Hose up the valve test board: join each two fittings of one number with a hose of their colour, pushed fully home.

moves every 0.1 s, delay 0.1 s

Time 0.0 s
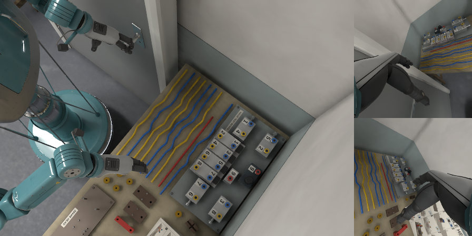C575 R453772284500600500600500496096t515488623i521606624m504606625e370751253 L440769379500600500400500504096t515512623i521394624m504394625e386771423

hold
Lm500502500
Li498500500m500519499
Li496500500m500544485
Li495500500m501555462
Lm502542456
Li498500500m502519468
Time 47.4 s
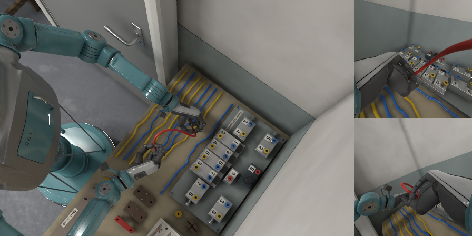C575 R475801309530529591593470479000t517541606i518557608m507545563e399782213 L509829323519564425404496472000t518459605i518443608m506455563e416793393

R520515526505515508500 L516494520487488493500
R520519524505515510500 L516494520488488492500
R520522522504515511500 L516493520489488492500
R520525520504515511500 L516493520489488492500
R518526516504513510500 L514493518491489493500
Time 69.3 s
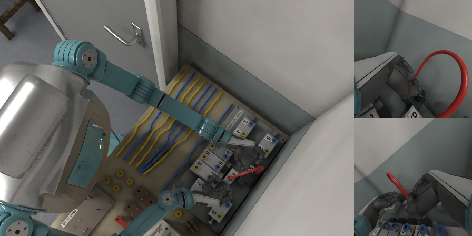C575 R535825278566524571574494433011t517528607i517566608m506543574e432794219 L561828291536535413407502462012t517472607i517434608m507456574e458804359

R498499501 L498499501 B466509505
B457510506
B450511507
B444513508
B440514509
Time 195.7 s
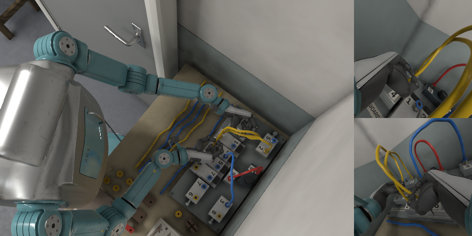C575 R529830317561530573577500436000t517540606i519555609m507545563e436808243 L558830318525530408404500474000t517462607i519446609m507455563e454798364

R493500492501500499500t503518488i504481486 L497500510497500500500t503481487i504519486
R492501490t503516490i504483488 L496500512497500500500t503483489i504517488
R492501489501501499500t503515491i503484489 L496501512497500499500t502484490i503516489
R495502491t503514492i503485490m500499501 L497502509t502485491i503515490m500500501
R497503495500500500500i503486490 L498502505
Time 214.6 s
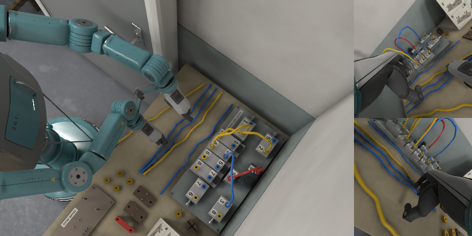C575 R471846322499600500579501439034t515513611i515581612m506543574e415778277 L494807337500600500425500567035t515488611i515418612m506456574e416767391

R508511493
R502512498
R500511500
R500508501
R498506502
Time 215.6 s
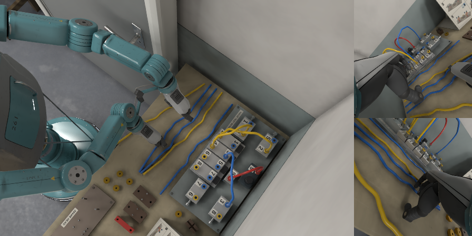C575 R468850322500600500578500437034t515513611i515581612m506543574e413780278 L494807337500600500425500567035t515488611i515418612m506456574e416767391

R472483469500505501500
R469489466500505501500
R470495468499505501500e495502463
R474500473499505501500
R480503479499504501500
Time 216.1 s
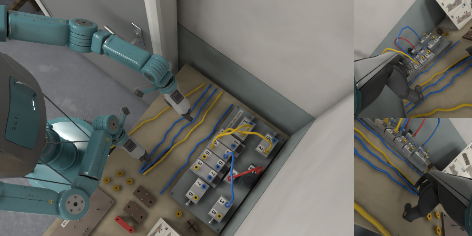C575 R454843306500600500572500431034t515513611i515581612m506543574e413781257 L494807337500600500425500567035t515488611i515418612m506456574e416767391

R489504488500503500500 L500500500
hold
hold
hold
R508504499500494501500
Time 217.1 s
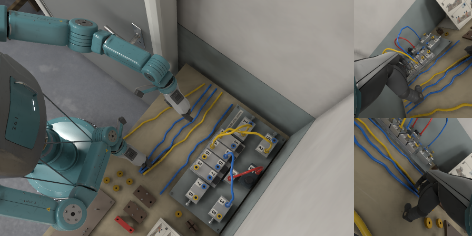C575 R456850302500600500582500443034t515513611i515581612m506543574e411781250 L494807337500600500425500567035t515488611i515418612m506456574e416767391

R499508501
R498505501t501502497i500498497
R497502502t500503500i500497500
R496501503t501507499i501493499m500500497
R497501503t500510498i501490498
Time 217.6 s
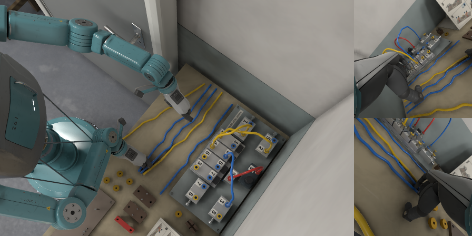C575 R455853302500600500583500444031t515515610i515579611m506543574e410783251 L494807337500600500425500567035t515488611i515418612m506456574e416767391

R498502501t500506498i501493498m500500497
R500502500t500500499i500500499m500500497
R500502499t501504497i501497497m500500497
R500502500t501504497m500500497e502497501
R501502500t501506497i501494497m500500497
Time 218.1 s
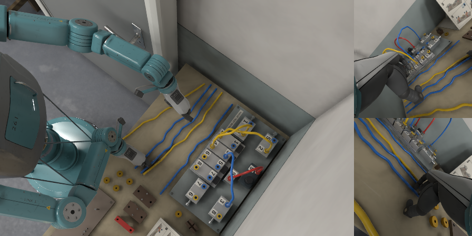C575 R454854302500600500583500444019t516523607i517571608m506544569e410783251 L494807337500600500425500567035t515488611i515418612m506456574e416767391

R502502500t501499500i500499501m500500506
R501502499t501501501i500497502
R500502499t501501501i500501501
R501502499t500503500i500501500
Rt500504500
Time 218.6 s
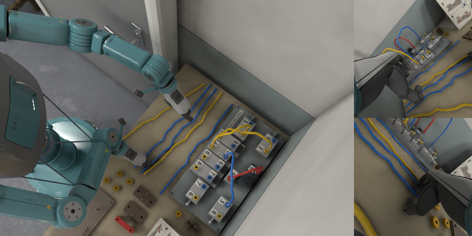C575 R455855302500600500583500444013t518527606i517567607m506543574e410783252 L494807337500600500425500567035t515488611i515418612m506456574e416767391

R500502499t500504500
hold
hold
R500503499t500502500
hold
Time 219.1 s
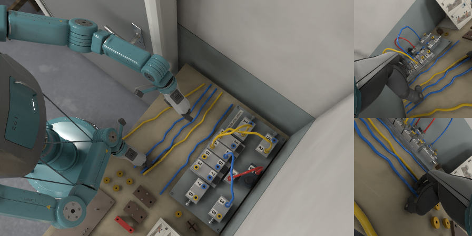C575 R455855302500600500583500444010t517531606i517568607m506544574e410783251 L494807337500600500425500567035t515488611i515418612m506456574e416767391

hold
Rt500502501
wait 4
Rt500502500
Rt500500499i500497500m500500499
Rt501504497i501493498m500500497
Rt501508496i501490497
Ri501492497m500500497
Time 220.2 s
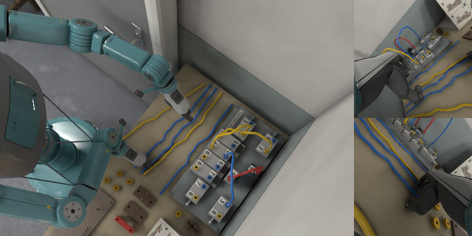C575 R455855302500600500582500443004t518535605i518564606m506544572e410783251 L494807337500600500425500567035t515488611i515418612m506456574e416767391

Rt501506498i501494499m500500497
Rm500500497
Rt500504499i500496500m500500497
Rt501505498i501495499m500500497
Rt500506498i501494499m500500497
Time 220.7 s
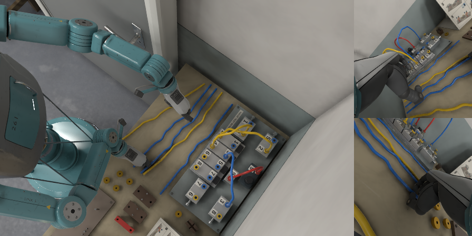C575 R455855302500600500582500443000t518540604i519559605m506544568e410783251 L494807337500600500425500567035t515488611i515418612m506456574e416767391

R500501500t500507497i501493498m500500497
Rm500500497
Rt501508497i501492497m500501498
Rm500501498
R500501500t502515491i503486492m500501500
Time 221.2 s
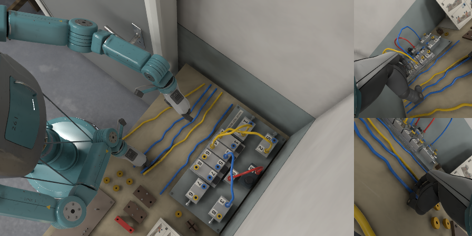C575 R455855302500600500582500443000t518541605i518559606m506544564e410783251 L494807337500600500425500567035t515488611i515418612m506456574e416767391

R500499500t504523483i505478485
R500495500t504525480i506476482
R500488500i506476482
R498483498t505525480i506475481m500500499 L498506500
R495479494 L494517500
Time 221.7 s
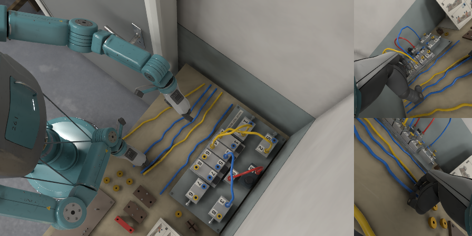C575 R455852302500600500583500444000t518542605i518558607m506545564e410782251 L494807337500600500425500567035t515488611i515418612m506456574e416767391

R489477487t505526479 L490529500
R482476479 L487535500
R476477472e493488466 L486537500
R471481467i506474479e489488462 L486535500
R469485464e484489461 L488533500
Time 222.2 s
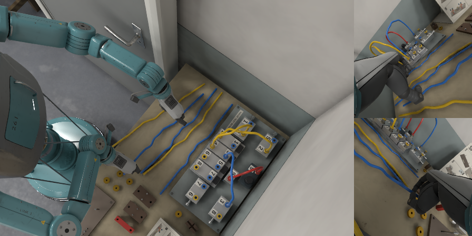C575 R446840292501600500583500444000t518542605i518558607m506545563e409777238 L488823337500600500425500567035t515488611i515418612m506456574e412776393

R467490463e480490461 L489530500
R467492463 L490526500
R467495463 L490525500
R469496465 L492522500
R472498468 L493518500
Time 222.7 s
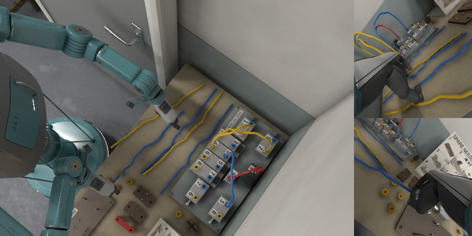C575 R429835273500600500583500444000t518542605i519558607m506545563e397772218 L483838337500600500425500567035t515488611i515418612m506456574e407784394

R476499473 L494515500
R480500477 L496512500
R487500485 L497508500
R494500493 L499504500
hold
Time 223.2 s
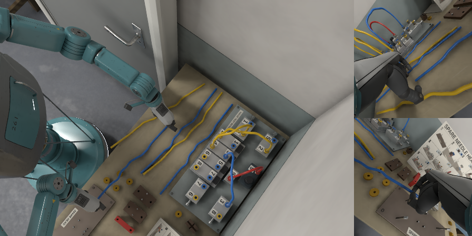C575 R418834261500600500583500444000t518542605i519558607m506545563e385767206 L480844337500600500425500567035t515488611i515418612m506456574e404787394

hold
hold
R500500500
hold
L501500499
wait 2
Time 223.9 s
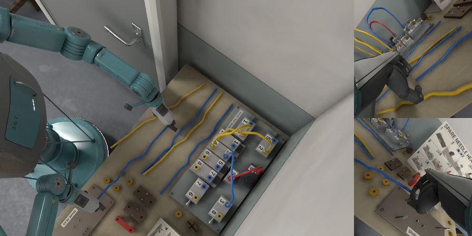C575 R418834261500600500583500444000t518542605i519558607m506545563e385766206 L480844337500600500425500567035t515488611i515418612m506456574e404787393

hold
hold
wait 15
L492511492500501500500
L485521486t500498497i501502497
L487521489500501500500t500496500i501504500m500500499
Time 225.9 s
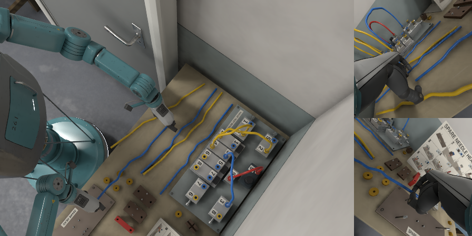C575 R418834261500600500583500444000t518542605i519558607m506545563e385766206 L480846336500600500426500567035t515488611i515418612m506456574e404788393

L495514496t500498497i500502497m499500500
L499509500t500498499i500501499m500501500
L500506500t500496499i500504499m500500498
L501504499t501497498i501503498m501500500
L502503498t501497498i501503498m500500501
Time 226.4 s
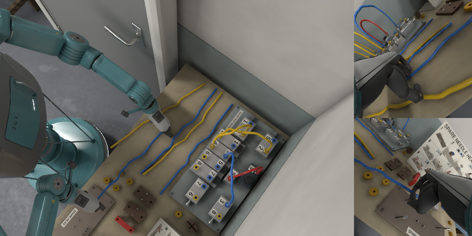C575 R418834261500600500583500444000t518542605i519558607m506545563e385766206 L476853333500600500426500568030t515484608i516422609m506457574e402790390

L502502498
L503502498t501496500i501505500
L503502497i500505500
L504502496t501493500i500505500
L504503496t500495500i500505500
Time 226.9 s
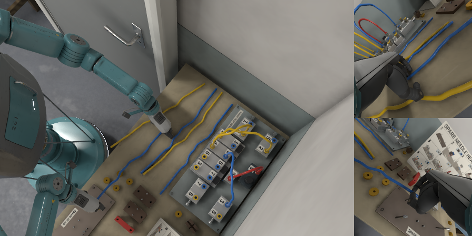C575 R418834261500600500583500444000t518542605i519558607m506545563e385766206 L477854332500600500426500568024t516481607i517428607m506457575e403789388

L504503496t500500499i501505500
L503504497i501505500
L503504498t500500499i501505500
L502504498t500499499i499500500
Lt500495499i500502499m500500499
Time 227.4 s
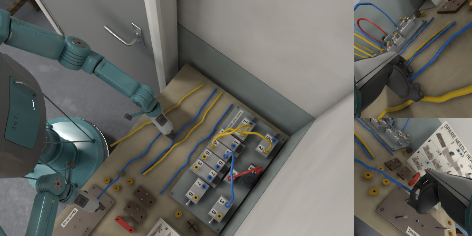C575 R418834261500600500583500444000t518542605i519558607m506545563e385766206 L479855331499600501426499568022t517483607i518436607m506457575e404787384

Lt501490498i501505497m500500497
Lt501486497i502509496
Li501508497m500500497
Lt501488497i501507498m500500497
Lt500499501i499497504m500500503
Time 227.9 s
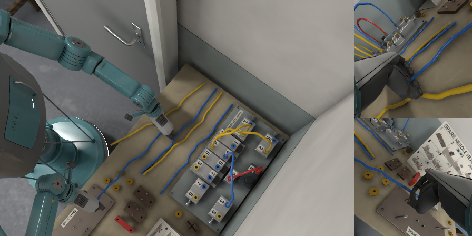C575 R418834261500600500583500444000t517542605i519558607m506545563e385766206 L479854330499600501426499568011t517476606i519443604m506457571e404787384

Lt501496499i500500502m500500502
Lt500499500i499497503m500499504
Lt500494499i500503499m500499500
L500505500t501490497i501506497m500500497
Lt500497499i500501500m500500501
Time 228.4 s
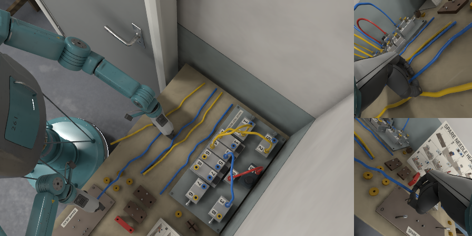C575 R418834261500600500583500444000t517542605i519558608m506545563e385766206 L479854330499600501426499568008t517473606i519443607m506456573e404787384

L501501500500500500500t501494498i501504500m500500499
Lt501491496i501506498m500500497
Lt501490496i501508496m500500497
Lt501490496i501508496m500500497
Lt501490495m500500497
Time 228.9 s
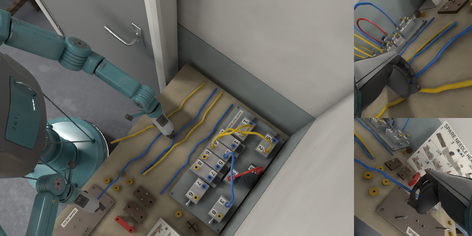C575 R418834261500600500583500444000t517542605i519558608m506545563e385766206 L479854330499600501426499568000t518467606i519448606m506457570e405787384

Lt500491495i501507498
Lt500497499i499500503m500500497
Lt500501501i498497504m500500497
L499505501t500497499i499500502m500499498
L498508503500500500500t501491496i501506499m500499500
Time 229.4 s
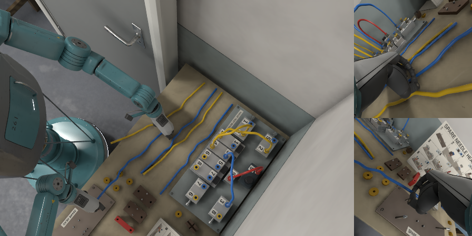C575 R418834261500600500583500444000t517542605i519558608m506545563e385766206 L480854330500600501427499568000t518464606i521452604m506456565e405787384

Lt502485493i502510496m500499500
L497508504500500500500t502485492
Lt502484492i502509496m500500499
L498509503i502510495m500500498
hold
